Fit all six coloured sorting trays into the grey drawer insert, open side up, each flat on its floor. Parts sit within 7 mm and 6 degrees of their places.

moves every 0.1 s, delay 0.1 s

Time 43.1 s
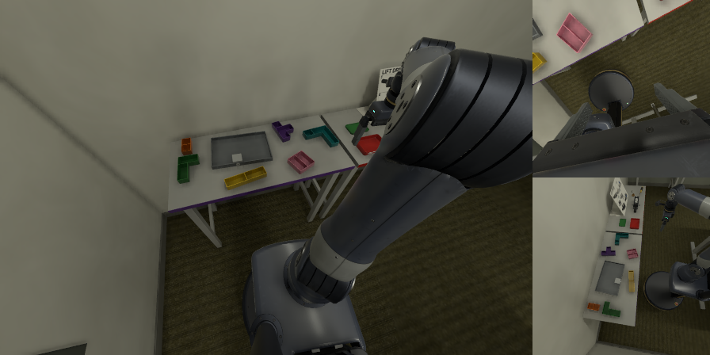C555 R585601355500600500599500514110e545526283

hold
B504502500
B513506500
R499500501 B526513500
B538518500
B546522500
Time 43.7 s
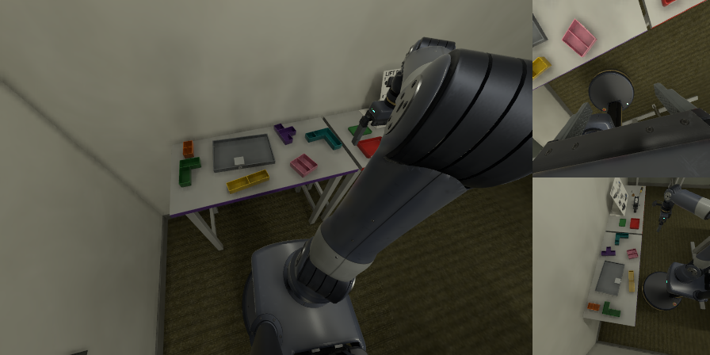C555 R585601355499600500599501514110e546527281

B552525500
B553526501
B552525501
B546522500
B537518500
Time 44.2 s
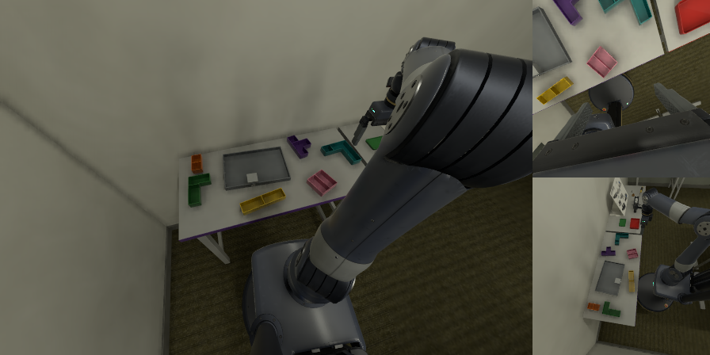C555 R585601355500600500599500514110e547526280

B526513500
B514507500
hold
hold
hold
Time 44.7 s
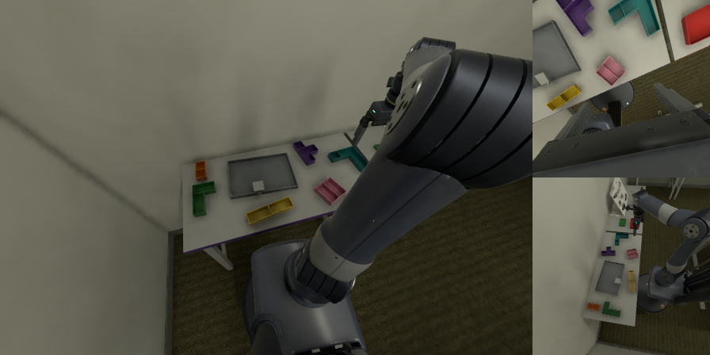C555 R585601355500600500599500514110e545526282

hold
hold
hold
R500501499500500500460
R498508499500498500460
R496518499500495500460
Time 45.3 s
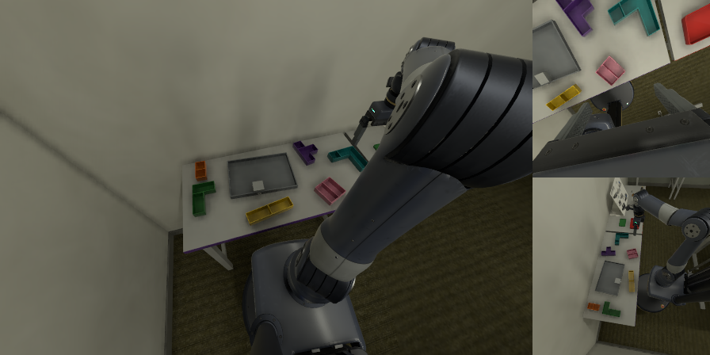C555 R585601355499600500599501514106e545526283

R494529499500493500460
R492538498500491500460
R490546498500489500460
R489551498500487500460
R489553498501487500460
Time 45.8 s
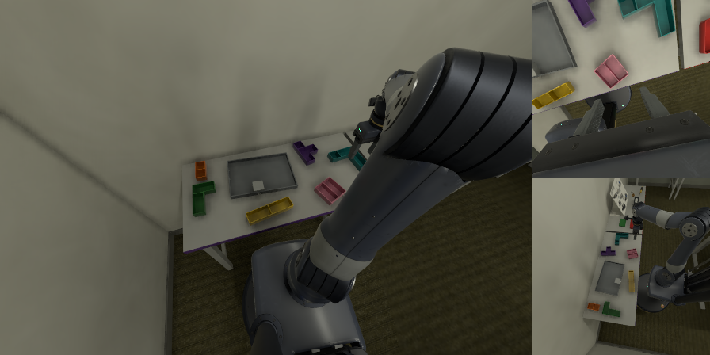C555 R581619355499600499596501529061e546527286

R489551498501487500500
R489552498500487500500
R489552498500487500500
R490546498501489500500
R492537498501491500500
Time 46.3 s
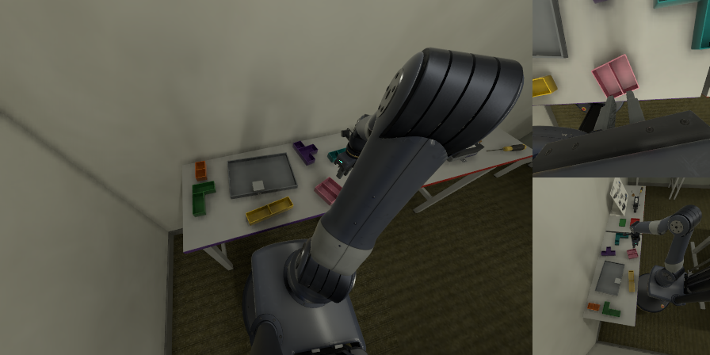C555 R575648354500600499585501552021e550531298

R494527498500493500500
R496518499500495500500
R498508499
R500502499
hold
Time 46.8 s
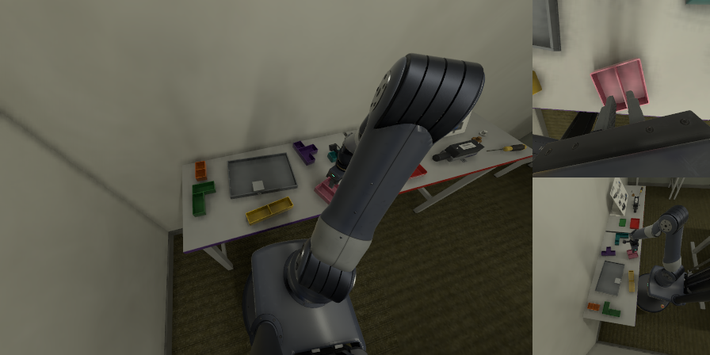C555 R572662353500600500579501561021e553536306

hold
R500508500
R500517501
R500522501500500499500
R500523500
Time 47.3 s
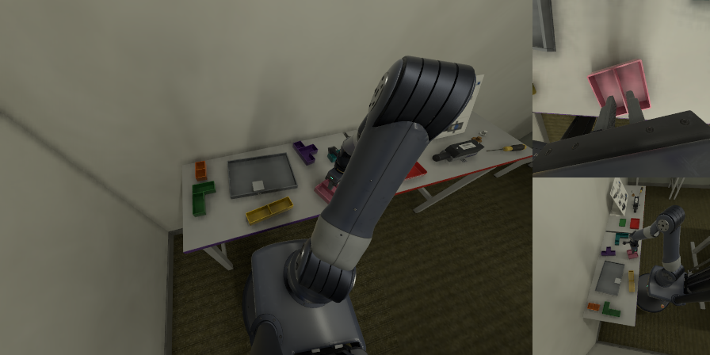C555 R573667353500600500579500561021e554537309

R500520499
R500516500
R500510500
R500505500
hold
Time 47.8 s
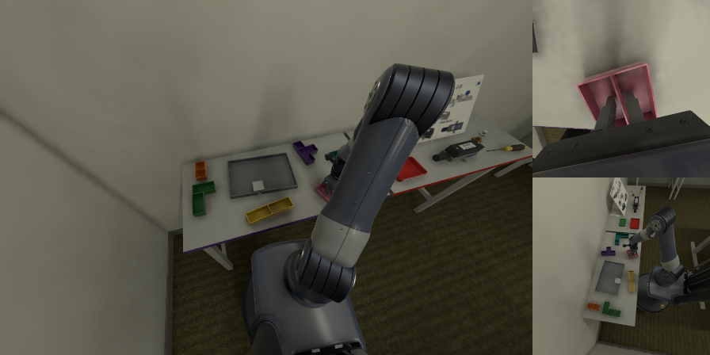C555 R572676353500600500579500561021e557543316

hold
R500499499500500500479
hold
hold
hold
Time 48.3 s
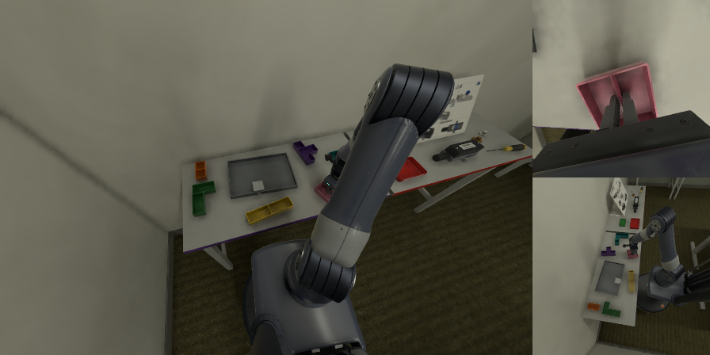C555 R572676353501600500579500561004e557543317

hold
hold
R500492500
R500483500
R500476499
R498472500
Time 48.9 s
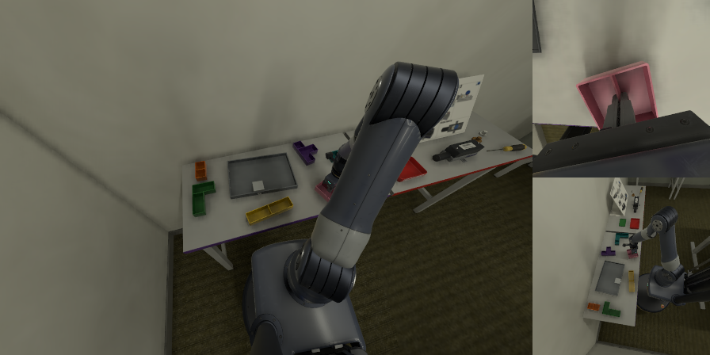C555 R572673353501600500579500561002e556541314

R491473502500501500500
R480478506500503500500
R468488510500504500500
R459495512500505500500
R451499515500506501500
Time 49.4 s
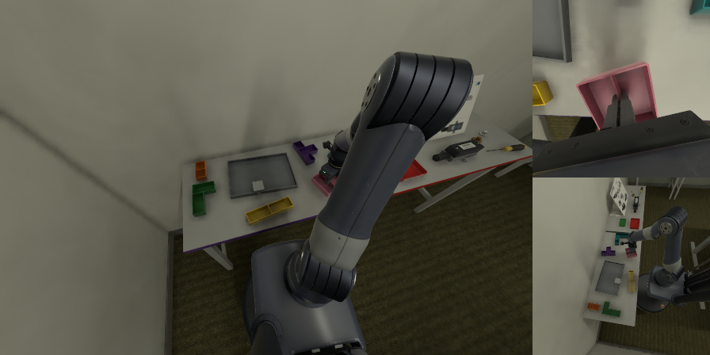C555 R564661356501600500581499558002e549535307

R444499517500507501500
R442500517500508501500
R442500517501508501500
R442500518501507501500
R441500518500507501500
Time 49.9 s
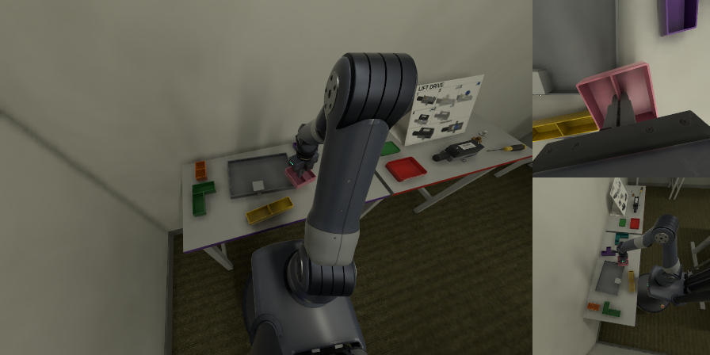C555 R534660365501600500588499547002e535536311

R442500517500507501500
R443500518500507501500
R442501518500507501500
R441502518500508501500
R443503517501508501500
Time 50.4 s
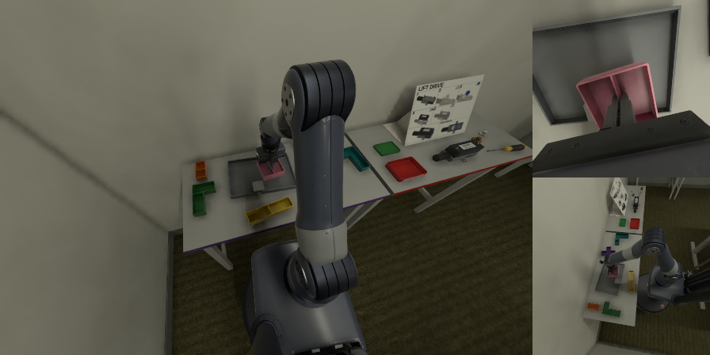C555 R502661374501600499594499534002e520542318

R444504517501507501500
R450505515500506501500
R458505512500505500500
R470504509501504500500
R481502506501503501500
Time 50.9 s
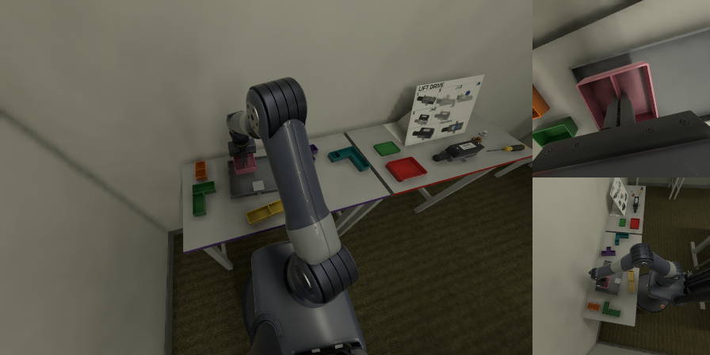C555 R473663382501600499598499522002e505552324

R491500503
hold
hold
hold
hold
hold
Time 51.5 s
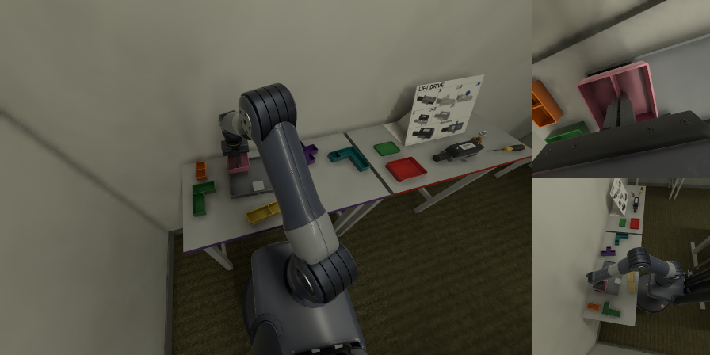C555 R468664384500600500598500520002e502555325

R502499499
hold
R502498499
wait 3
R501502498
R500506496499500500500
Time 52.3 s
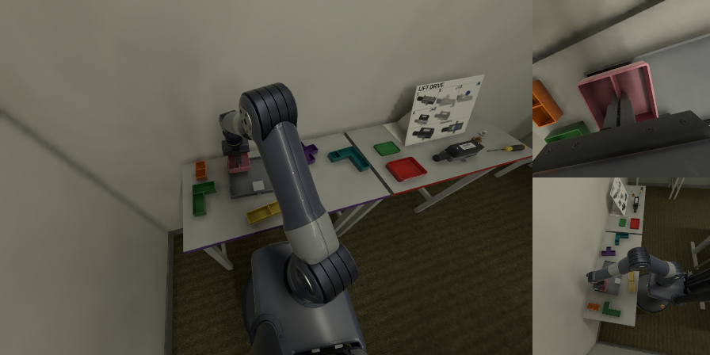C555 R468664384500600500598500520002e503555325

R500509497
R501511499
R501512499
R501511499
R500511500
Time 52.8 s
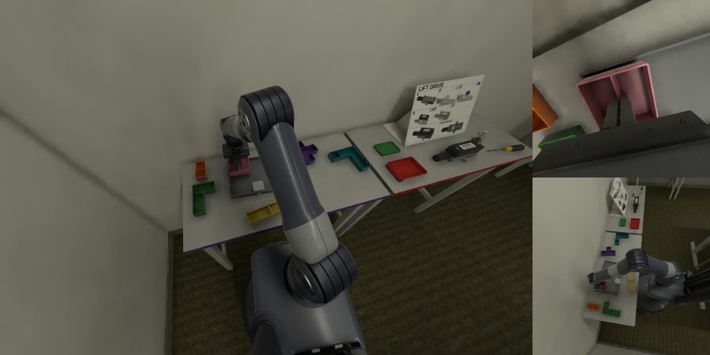C555 R468669383500600499598500520002e501557327

R499510501
R499508500
R500506499
hold
hold
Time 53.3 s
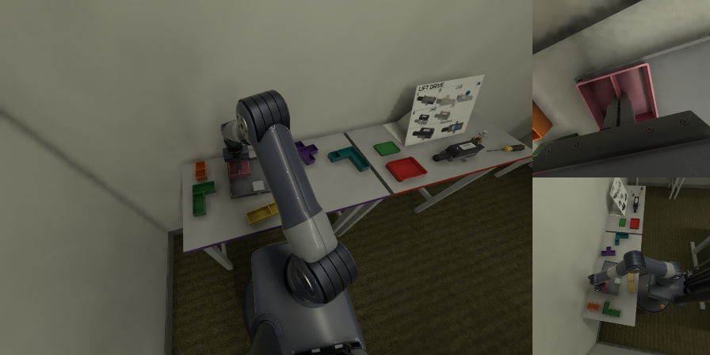C555 R467675384500600499598500520002e500561329

R501500500500500500519
hold
hold
hold
hold
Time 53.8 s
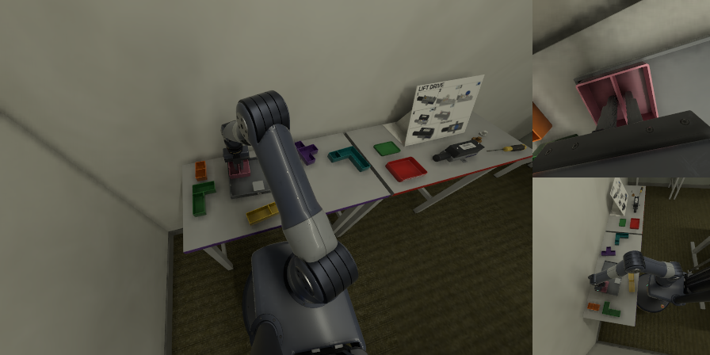C555 R467675384500600499598500520021e500561329

hold
R501493499
R501486499
R501480499
R500477498500501500500
R495477494500506500500
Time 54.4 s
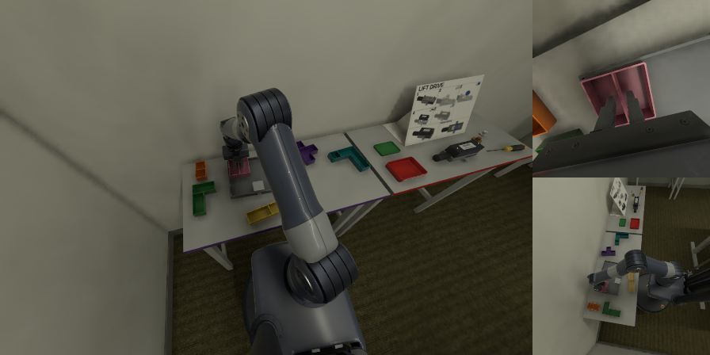C555 R467670384500600499598500520021e501558328

R489481488500513500500
R481488482500521500500
R475494476500527500500
R469498472500533500500
R466499469500537500500
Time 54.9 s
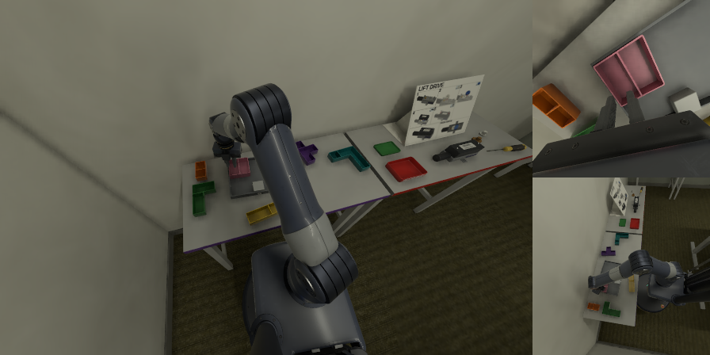C555 R459662376500600499599500489021e498553321

R464500468500538500500
R464501467501539501500
R465502468500539501500
R466502469500537500500
R469503471500534500500
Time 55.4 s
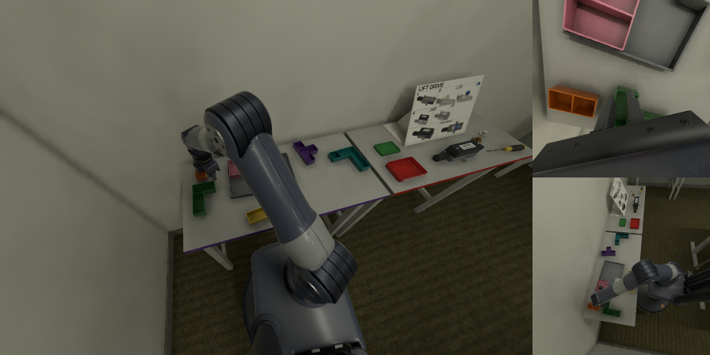C555 R439662359500600500568500426021e489553313

R475503476500528501500
R482502483500521501500
R488501488500514500500
R495501494500507500500
R499500498
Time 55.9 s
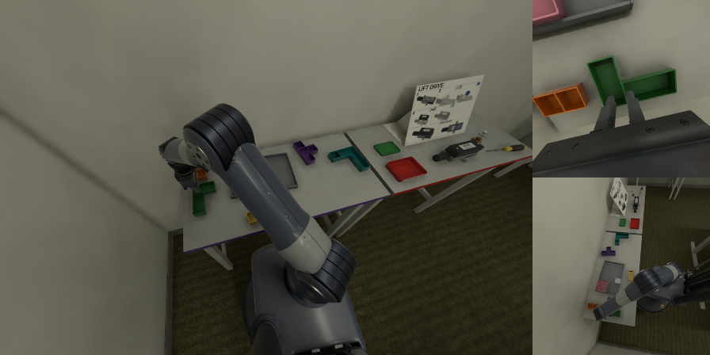C555 R427664347501600500526499404021e482555307

hold
hold
R501506498
R501513496
R501517497
R502518499
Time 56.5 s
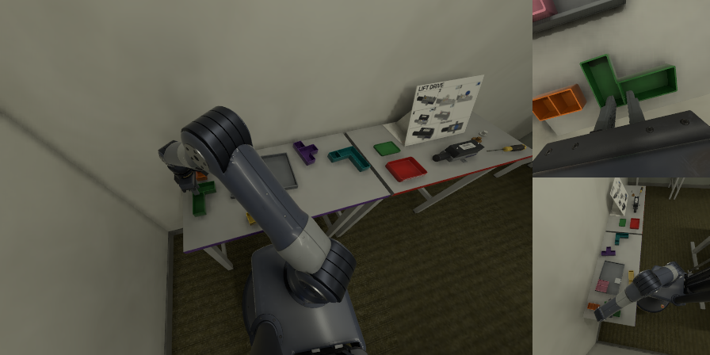C555 R426667346500600500524499403021e480557308

R502517499
R501513499
R501508500
R501504500
hold
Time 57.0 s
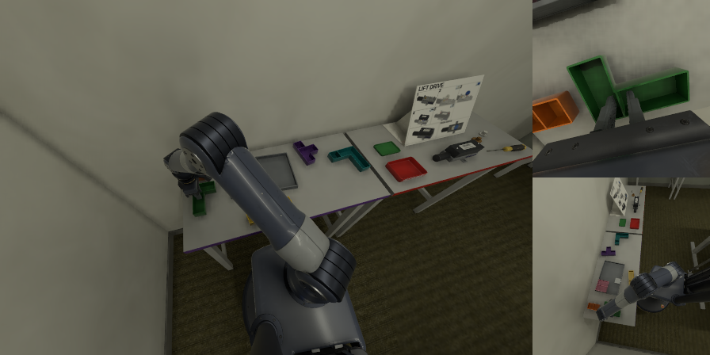C555 R426676346501600499524499403021e478561309

hold
R501499499500499501479
hold
R501499500500500500500
hold
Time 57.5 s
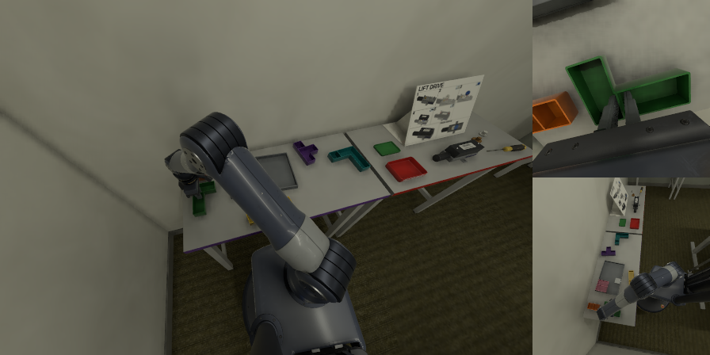C555 R426676346500600499525499403009e478561310

hold
hold
R501491499
R501482499
R501475500
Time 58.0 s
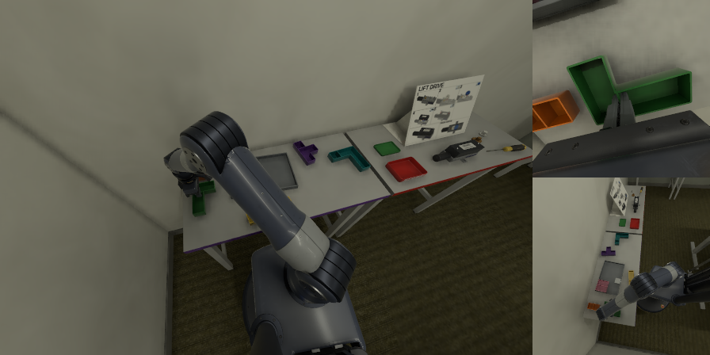C555 R426674346500600500525500403002e478560309

R502472501
R509472504500495500500
R518477508500489500500
R528487513500483500500
R536495518500477500500
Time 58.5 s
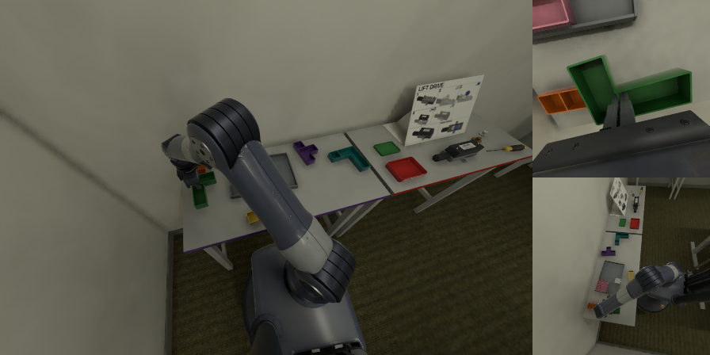C555 R431661349500600500536500407002e485552307

R544498522500472500500
R549499524500470499500
R550499525500469499500
R550499526500468500500
R551500526500467500500
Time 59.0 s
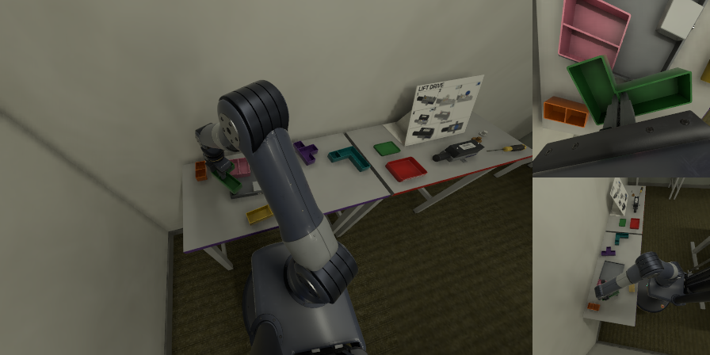C555 R456660362500600499580500440002e497548312

R551501525501468500500
R550503525501468499500
R550504525500468499500
R544504522500472500500
R537504518500477500500
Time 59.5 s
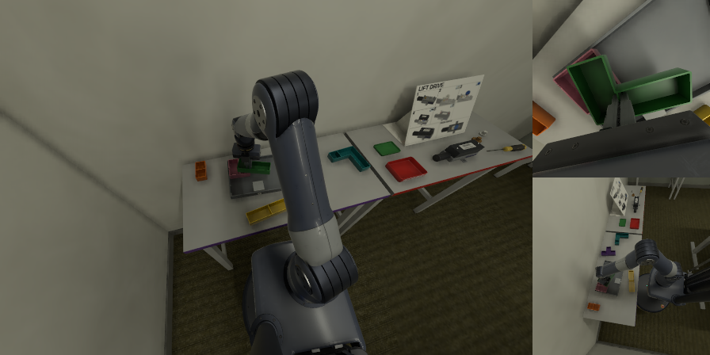C555 R483662377500600499600500495002e510547320

R527504513500483499500
R518502508500488499500
R509500504501494500500
hold
hold
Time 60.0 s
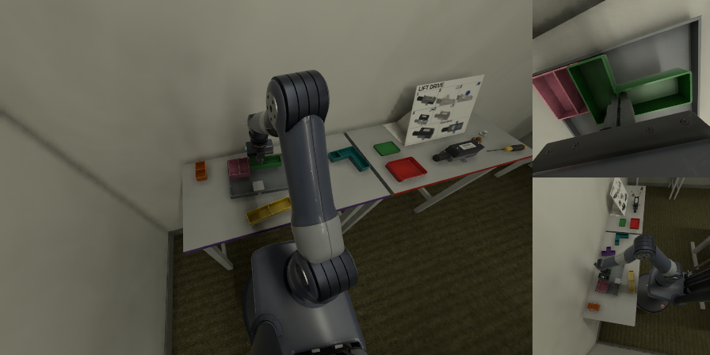C555 R493664382500600500598500519002e515548324

hold
hold
hold
R500499499
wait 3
R500501500
R500503500
R501505500
R501507499
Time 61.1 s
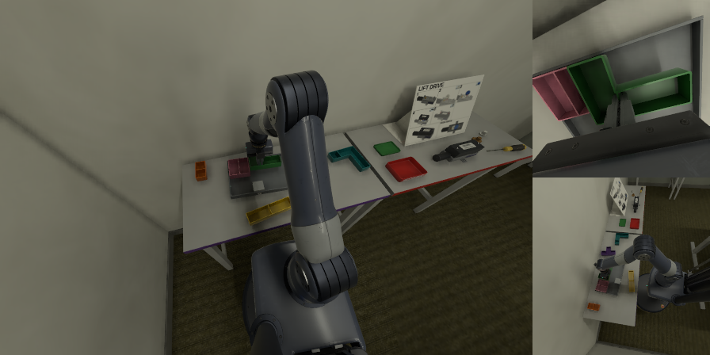C555 R493665382500600500598500519002e515549324

R501508499
R501509499
R501510499
R500510499
R500510500
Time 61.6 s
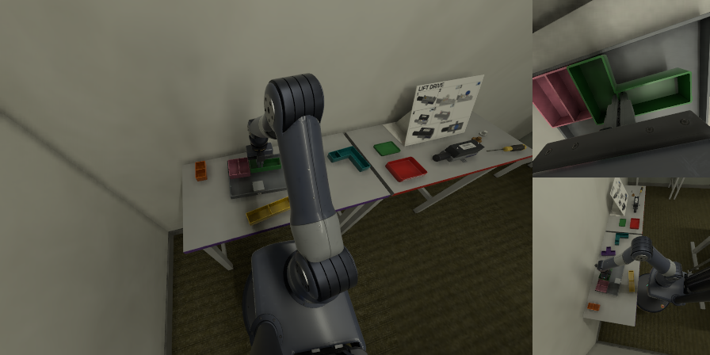C555 R493670382500600500598500519002e514551327

R499509500
R499507500
R500505500
R501503500
hold
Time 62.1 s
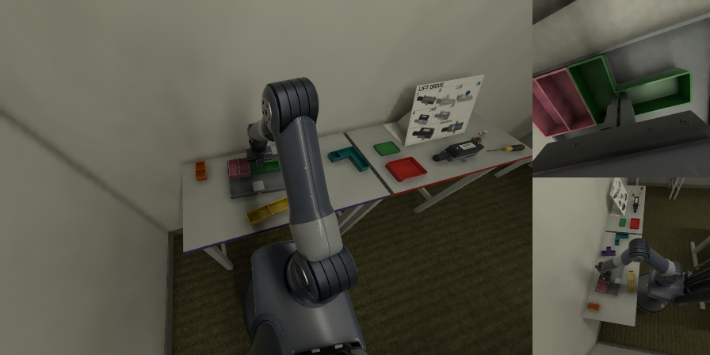C555 R492675383500600500598500519002e513554329

hold
R500499499500500499519
hold
hold
hold
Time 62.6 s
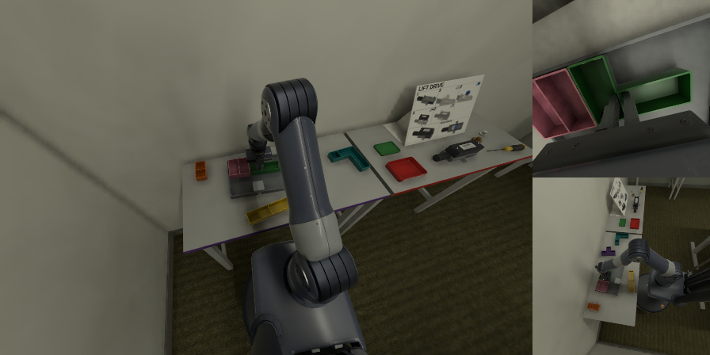C555 R492675383501600499598499519015e513554329

hold
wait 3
R501493499
R500486499
R500480499
R499477499500501500500
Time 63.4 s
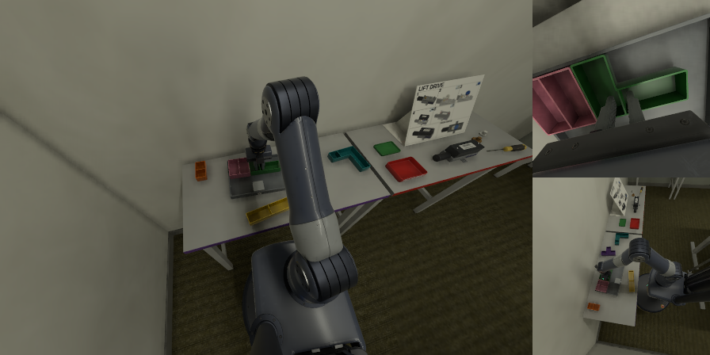C555 R492672383501600500598499519021e513553328

R491477499500506500500
R480482499500513500500
R466489498500521500500
R456495498500527500500
R447498498500533500500
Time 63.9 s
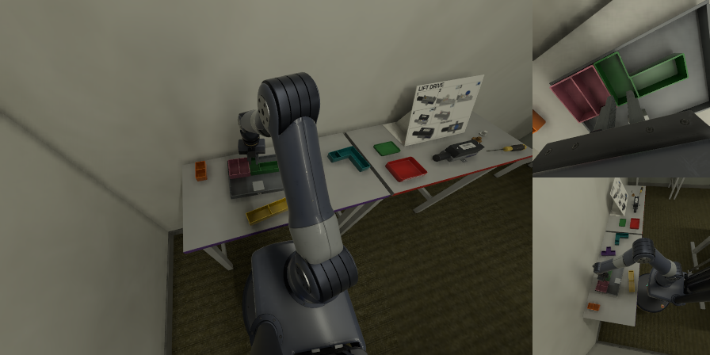C555 R483662382501600500600499500021e510550323

R440499497500537501500
R439501497501538501500
R438501497501539501500
R439502497500538501500
R440503497500538501500
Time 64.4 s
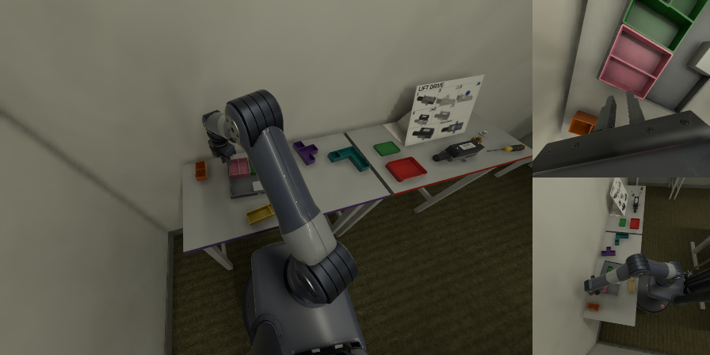C555 R451662381501600499577499437021e494559324

R446503497501534501500
R456503498501528500500
R468502498500521500500
R479502499500514501500
R490500499501507501500
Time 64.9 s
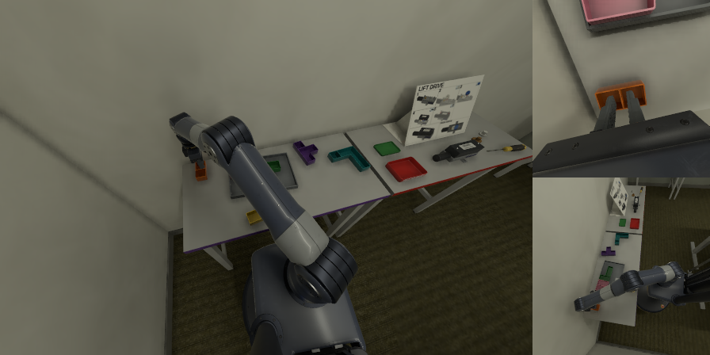C555 R424664379501600499530499405021e480574324

hold
hold
hold
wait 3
R502498500
hold
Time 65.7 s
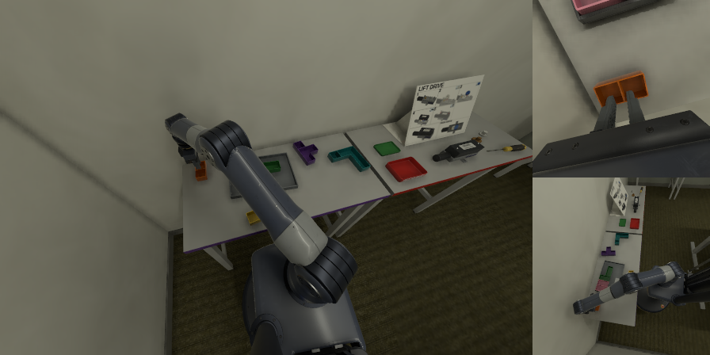C555 R421664379500600500524500403021e478576324

hold
hold
R501506498
R501513498
R501518498
R502519499
